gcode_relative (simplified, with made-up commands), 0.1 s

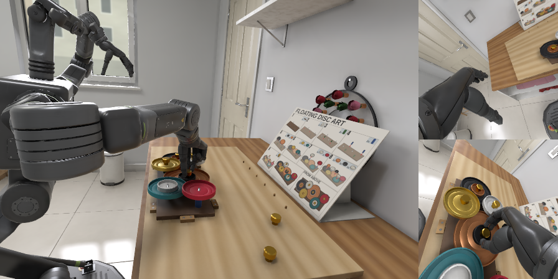R 421 -269 76, -1 0 -100, 66 75 -1, 30, tips 15 24 124, 24 69 125, 6 69 125, -10 40 66, -22 39 60. L 280 248 348, 0 0 -100, -100 0 0, 96, tips 15 12 123, 21 -106 124, 4 -106 125, -13 -107 122, -28 -104 102. Base. Camera 158 -883 372, 46 84 -27, 89 -46 7

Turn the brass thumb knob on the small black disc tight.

T1 G91 G1 X0.0 Y0.0 Z0.0 A0.0 B0.0 C10.2 S29.8
